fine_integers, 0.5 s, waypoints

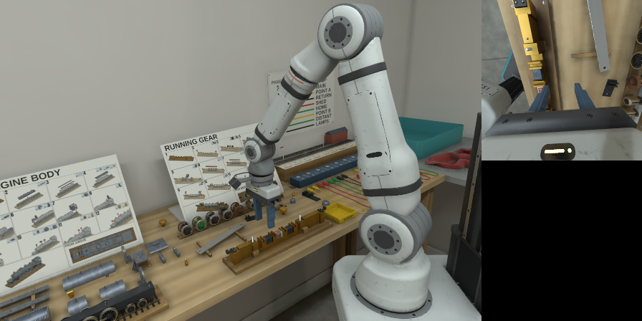R 344 -226 927, -1 0 -100, 63 -78 0, 50. Base. Camera 289 590 1403, 13 -94 -33, -99 -11 -9
34373,-22589,92712,-29624,-10456,88,5022,0,0,0

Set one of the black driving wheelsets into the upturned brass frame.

48656,-34495,92195,-29551,-10595,38,5022,-1,0,-1
